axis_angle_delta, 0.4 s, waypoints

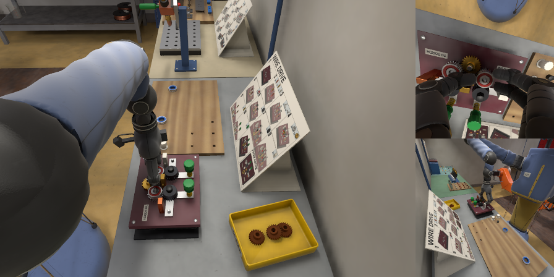R 590 -190 81, -1 0 -100, 8 100 0, 32, tips 0 -28 159, 15 24 158, -15 29 161. Base. Camera 590 -725 730, 21 67 -71, 96 -29 1

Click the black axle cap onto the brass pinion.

position: 0.6 3.5 5.4; rotation: 0.02 -0.01 1.00 14.6; gripper: 2.4; thumb: 0.0 0.5 -0.1; index: 0.0 -0.1 0.1; middle: 0.0 -0.5 0.0
base: 0.0 0.0 0.1
